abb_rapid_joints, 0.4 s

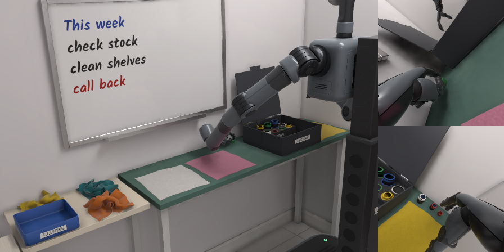R joints -2 -9 22 135 7 -95 -23, 423 -362 196, 0 0 -100, 100 0 0, 96, tips 17 -13 122, 29 106 123, 6 107 125, -18 107 121. L joints 36 42 -73 45 -8 50 39, 595 193 3, 31 -38 -87, -17 88 -45, 0, tips 35 -77 95, 30 -110 121, 6 -40 65, -13 -38 59. Torso joints 718. Base. Camera -890 1463 740, 78 -54 -30, -58 -81 -5
T_ROB_R: MoveAbsJ [-1.9,-9.4,21.8,134.6,6.9,-95.4,-22.6], vmax, fine, tool0;
T_ROB_R: g_MoveTo 96.0;
T_ROB_R: Set_thumb [16.8,-12.7,121.9];
T_ROB_R: Set_index [29.1,106.0,123.5];
T_ROB_R: Set_middle [5.6,107.0,124.6];
T_ROB_R: Set_ring [-18.0,106.8,121.1];
T_ROB_L: MoveAbsJ [35.7,42.4,-73.2,45.3,-7.8,50.2,39.5], vmax, fine, tool0;
T_ROB_L: g_MoveTo 0.0;
T_ROB_L: Set_thumb [35.4,-77.4,94.6];
T_ROB_L: Set_index [29.5,-110.3,120.6];
T_ROB_L: Set_middle [5.6,-40.3,64.7];
T_ROB_L: Set_ring [-13.0,-37.8,59.0];
Set_torso [717.7];
Set_base [0.0,0.0,0.0];

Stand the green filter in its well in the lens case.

T_ROB_L: MoveAbsJ [35.7,42.9,-73.4,44.5,-7.7,51.4,39.4], vmax, fine, tool0;
T_ROB_L: Set_thumb [35.2,-76.8,94.4];
T_ROB_L: Set_index [29.5,-108.3,121.7];
T_ROB_L: Set_middle [5.6,-39.5,64.9];
T_ROB_L: Set_ring [-12.8,-37.6,58.8];
